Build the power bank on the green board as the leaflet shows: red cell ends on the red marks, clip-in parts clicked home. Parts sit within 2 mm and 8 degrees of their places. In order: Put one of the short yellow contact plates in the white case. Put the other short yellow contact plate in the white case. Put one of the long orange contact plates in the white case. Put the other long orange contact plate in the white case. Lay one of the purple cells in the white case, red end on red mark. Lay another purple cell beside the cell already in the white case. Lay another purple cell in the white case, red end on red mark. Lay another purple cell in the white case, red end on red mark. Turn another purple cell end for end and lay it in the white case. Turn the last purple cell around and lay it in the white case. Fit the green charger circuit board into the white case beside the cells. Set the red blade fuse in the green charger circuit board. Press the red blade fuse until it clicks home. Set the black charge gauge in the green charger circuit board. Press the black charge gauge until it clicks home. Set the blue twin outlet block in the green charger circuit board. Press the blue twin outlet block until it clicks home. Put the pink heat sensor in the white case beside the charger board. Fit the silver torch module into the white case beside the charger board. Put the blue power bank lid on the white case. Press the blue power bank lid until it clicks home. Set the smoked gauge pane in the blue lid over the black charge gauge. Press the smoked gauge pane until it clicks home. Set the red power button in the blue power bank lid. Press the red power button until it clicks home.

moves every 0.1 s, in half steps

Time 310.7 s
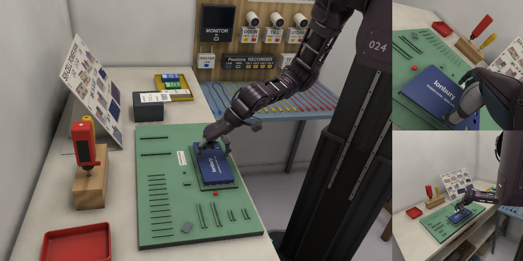C533 R523632423500600497402500482044t513500603i512576601m506537563r492534556l482533550e594587476

R500502500502476500500t500511488i501490491
R500504500502464500500t500511492i501490497
R498502500502458500500t501510496i501490499
R498502502502454500500t501508499i501495500
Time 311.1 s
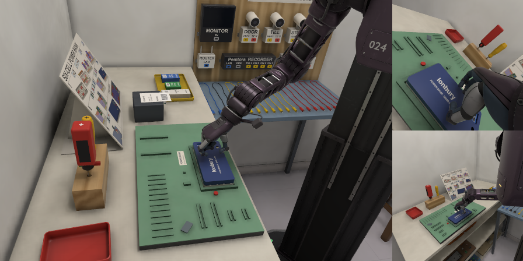C533 R523632423501600498409500458021t514516591i514561591m506537563r492534556l482533550e588583483

R500502502500452500500t500503500i500497500
R500502500500452500500
R500502500500452500500
R498502500502452502500t500502500i500499500
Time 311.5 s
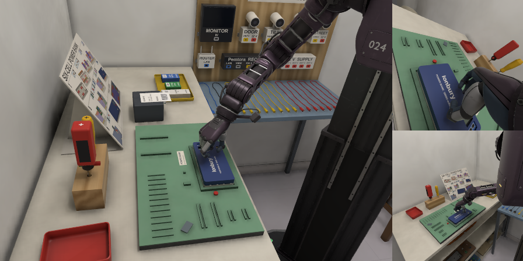C533 R522633423501600499427500432018t513517591i514559592m506537563r492534556l482533550e577575493

R498502502502452502500t500500499i500498499
R500502500500458500500t501508497i502491496m500500498r500500498l501500499
R500502500500464500500t500501499i500498499m499500500r500499500l501500500
R500500500500474500500t501501500i500503501r500500501
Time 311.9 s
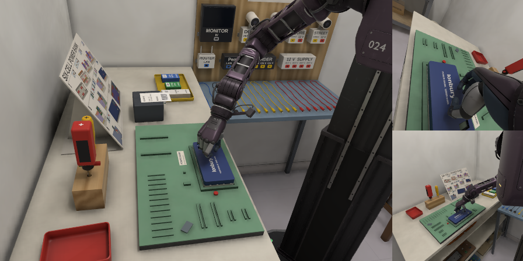C533 R522633424500600500448500415011t514522589i515554590m505537562r492533555l482533549e564565498

R500500500500482500500t500498501i499505502m500500501r500500501l500500501
R502502498500490500500t500499501
R502506498
R502510498
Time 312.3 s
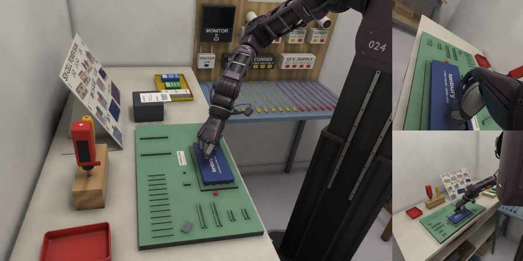C533 R522634424500600500453500411015t514520590i514558591m505537562r492534556l482533550e560561498

R502514498
R502516498
R500514498
R500510498
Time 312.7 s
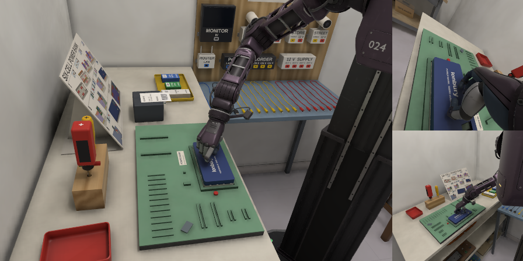C533 R522637424500600500453500412015t514520590i514558591m505537562r492534556l482533550e560563497

R502506498
R502510498
R502518498
R500524498
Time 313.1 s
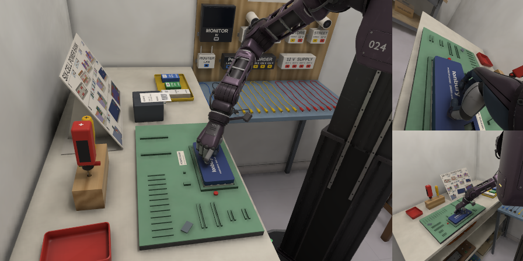C533 R522638424500600500453500412015t514520590i514558590m505537562r492534556l482533550e560564497

R502532500
R502534500
Rt500502501i500499501
R502518500t501507500i501493500m500500498r500500498l500500498
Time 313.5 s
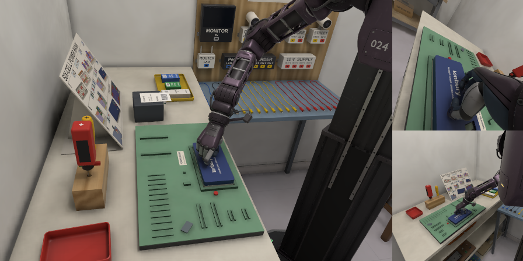C533 R522639424499600499453499412014t514521588i514559589m505537562r492534556l482533550e560564496

R502504500t501512498i501488498m500500497
R502492500t501509499i501491499m500500498
R502480500t500499502i499501502m500500501r500500501l500500501
R504476498t499490504i498510504
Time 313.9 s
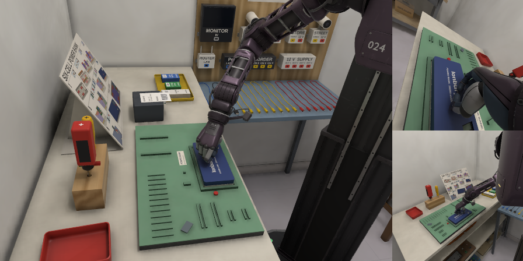C533 R522637424500600500453500412004t514528588i515552589m505537561r492534555l482533549e560563497

R504484500t499489503i498510503
Rm500500501
hold
hold
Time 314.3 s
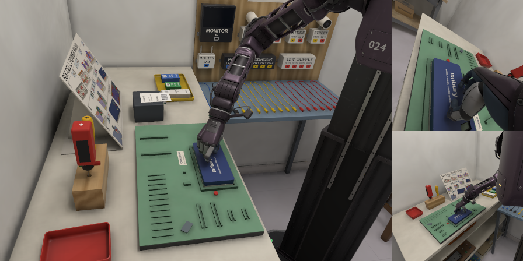C533 R522636424500600500453500412017t513519590i514560591m505537562r492534555l482533550e560562498

hold
hold
R499492486t500495500i500505500
R493486473
R487484447
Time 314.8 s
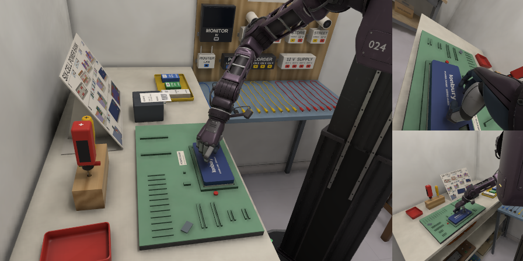C533 R522635423500600500453500412021t513516590i514563591m505537562r492534555l482533550e559563497

R479486424
R472490396
R467494381
R464498371
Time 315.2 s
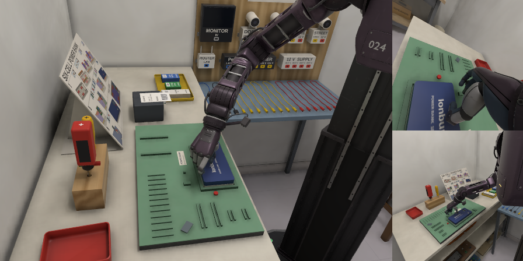C533 R516633405500600500453500412025t514514590i514565591m505537562r492534555l482533550e555572484

R463500369
R464504371
R466506373
R469508384
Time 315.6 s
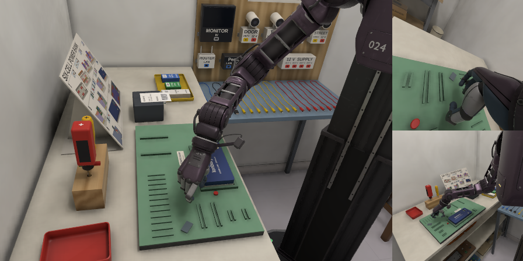C533 R510634383501600500453501412025t514514590i514565591m505537562r492534555l482533550e549580460

R475512404
R481516431
R490518457
R496512480
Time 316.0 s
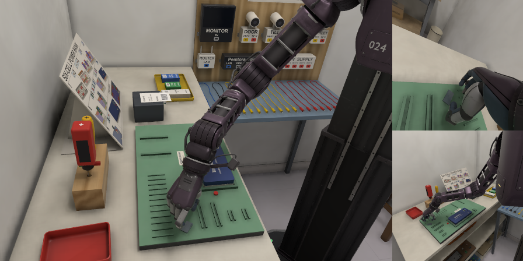C533 R505636366501600500453501412025t514514590i514565591m505537562r492534555l482533550e547580443

hold
hold
hold
hold
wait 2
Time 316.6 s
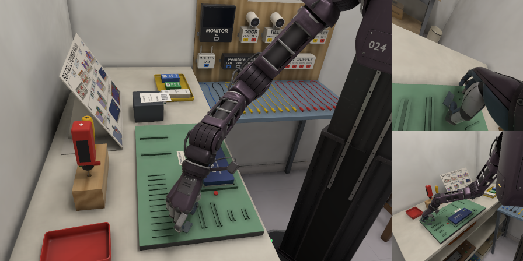C533 R505637365500600500453500412025t514514590i514565591m505537562r492534555l482533550e547580442

hold
hold
R502498502
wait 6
R502508502500498500500
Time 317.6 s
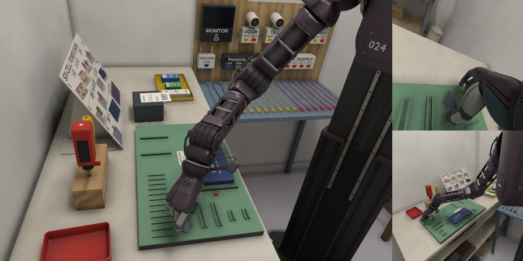C533 R505637365500600500453500412025t514514590i514565591m505537562r492534555l482533550e547580443

R500518504
R500526502
R500526500500500502500
R502522500
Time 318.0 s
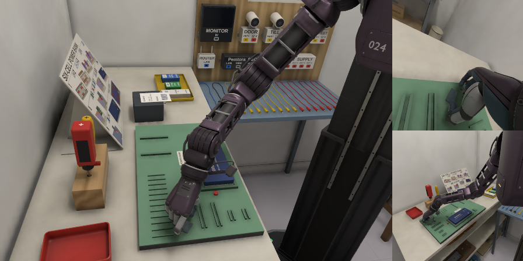C533 R504641365500600500454500411025t514514590i514565591m505537562r492534555l482533550e547581441

R504516500t500505500i500495500
R504510500
R502506500i500495500
Ri500495500
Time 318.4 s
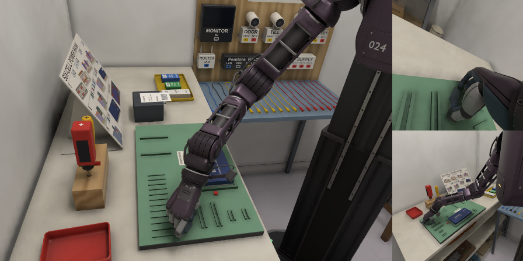C533 R504644365500600500454500411018t514518590i514561591m505537562r492534555l482533550e548581441

Ri500495500
Rt501501500i501495500
Rt500499500i500499500
Rt500503499i500498499m500500499r500500499l501500499
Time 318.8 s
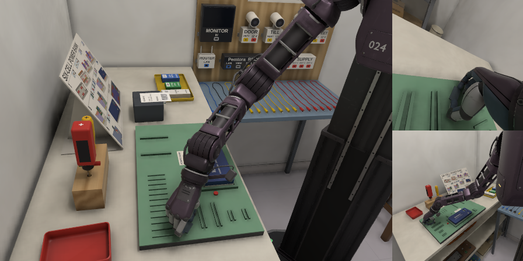C533 R504644365500600500454500411016t514518591i514557592m505537562r492534555l482533549e548581441

Ri501497498m500500497r500500497l501500498
Rt500505498i501495498
R502498500m500500497l500500498
R502490500m500500497r500500498l500500498
R502478500t500504499r500500498
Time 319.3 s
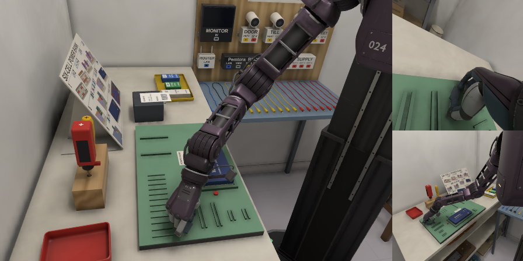C533 R504644365500600500454500411016t514519591i514558592m505537558r492534552l482533547e548581441

R502464500m500500497r500500498l500500498
R502456502
R503460510500504500500m500500498r500501498l500501498
R506470524500508500500
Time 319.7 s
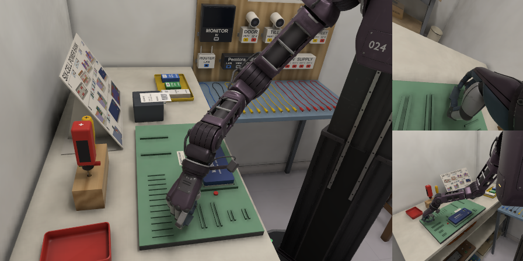C533 R504636366499600500453500411016t514519591i514558592m505537555r492534550l482533545e547580444

R511480549500518500500
R513484573500526500500
R516486603500538500500r500501499
R519488619500542500500
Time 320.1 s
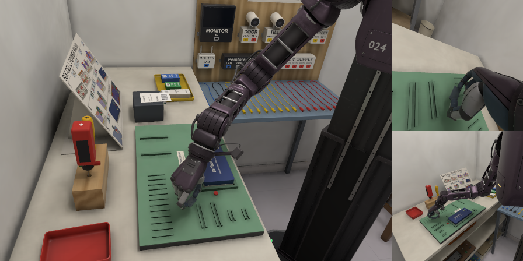C533 R506633379500600500440500420016t514519591i514558592m505537555r492535549l482534544e552582456

R522492628500546500500
R520494629502546500500
R520498629502548500500
R520500629502548500500
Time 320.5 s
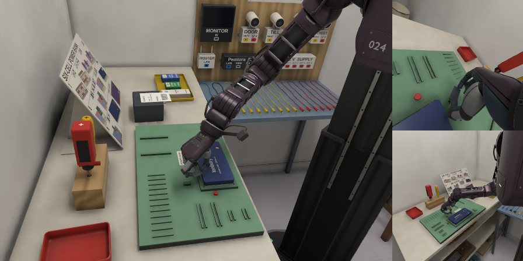C533 R510632404500600500419500442016t514519591i514558592m505537555r492535548l482534544e564582475

R520504631500548500500
R520506629500546500500
R519508615500542500500
R515510595502536500500
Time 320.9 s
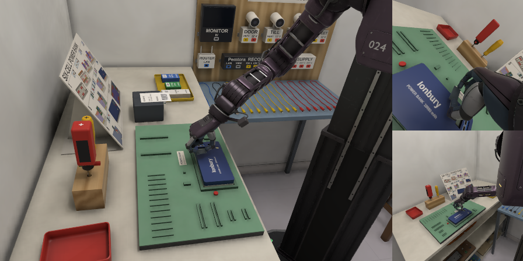C533 R514632428500600499405499469016t514519591i514558592m505537555r492535548l482534544e579579487

R510516567502526500500
R506518544502516500500
R504518520502508500500
R502514504
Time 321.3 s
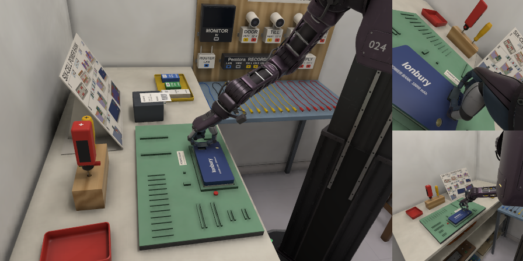C533 R515635438500600500402500481016t514519591i514558592m505537555r492535548l482534544e585579490

R502510498
hold
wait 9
R500500496
hold
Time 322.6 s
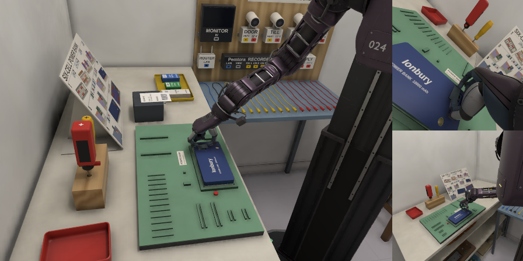C533 R515636438500600500402500482016t514519591i514558592m505537555r492535548l482534544e586579489

hold
R500500498
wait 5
R500502500492502499500
R498506500486506499500
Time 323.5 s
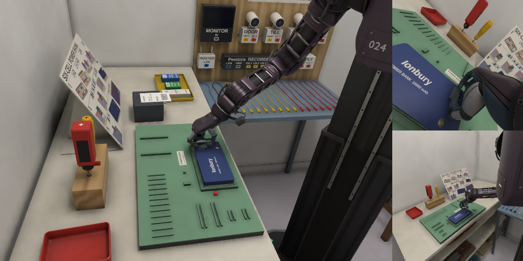C533 R515637438500600497402500482016t514519591i514558592m505537555r492535548l482534544e586579489

R500508500488504499500
R500508500
R500506498
R500504498
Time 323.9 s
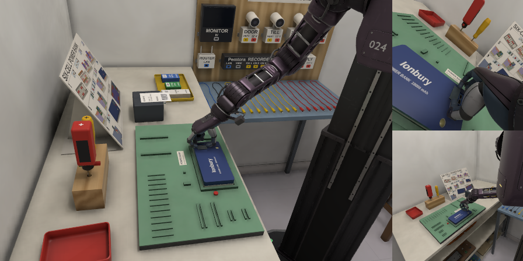C533 R515638438500600493401499484016t514519591i514558592m505537555r492535548l482534544e586579489

hold
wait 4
R500506498t500502499i500497499
Rt500500501i500499500
Rt500498500i500502500
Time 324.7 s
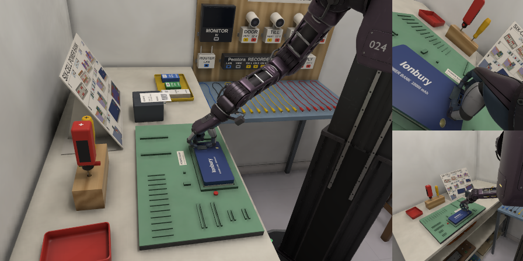C533 R515638438500600493401499484016t514519591i514558591m505537555r492535548l482534544e586579489

Rt500495500i500504500
Rt499495500
R502500498
R502498498i499502500
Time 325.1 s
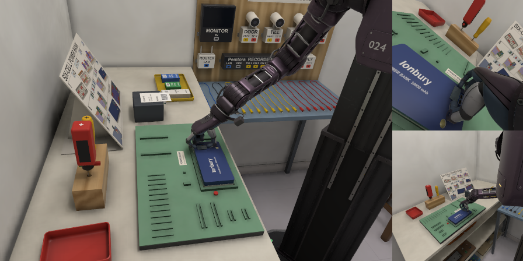C533 R515638438500600493401499484021t514515590i514561591m505537555r492535548l482534544e586579489

hold
R500492498i500501500
R500488498t501504500i501495500m500500508r500499507l500499506
R500488498
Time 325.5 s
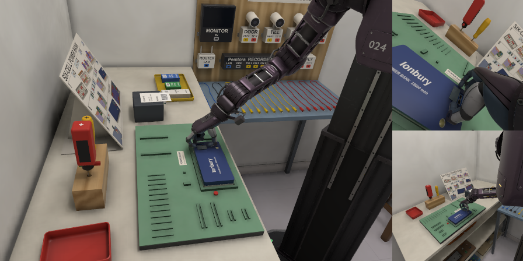C533 R515637438500600494401499484022t513515591i514562591m506537556r492535550l482534545e586579490

R502492498t500505499i500495500
R502496498t500504499i500495500
Rt500503500i500495500
Rt501502500i501495500
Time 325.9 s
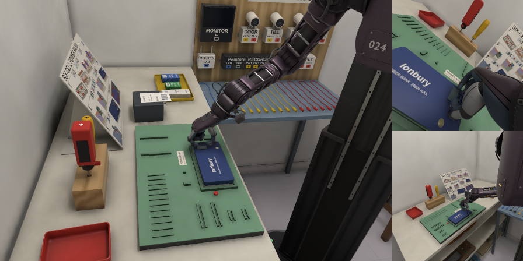C533 R515636438500600494401499484014t514520590i514556591m506537563r492534555l482533550e587578490

Rt501503500i501495500
R500502498t500503500i500495500
Rt500504500i500495500
Rt500504500i500495500
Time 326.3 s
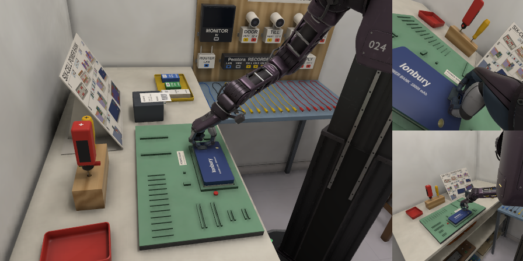C533 R515636438500600494401499484007t514524590i515549592m506537563r492534555l482533550e586579490

Rt500504500i500495500
Rt500504500i501495500
Rt500503500
Rt500504500
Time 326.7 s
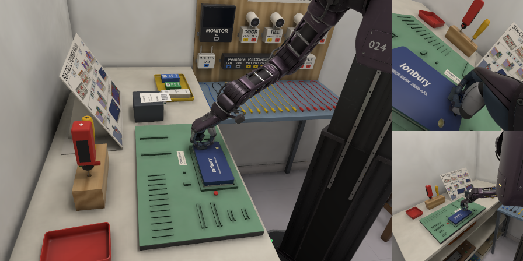C533 R515636438500600494401499484000t515528591i516543592m506537563r492534555l482533550e586579490

Rt500504500
R500502498t500505500i500499500
R500504498t500505500
R502512498t500505500
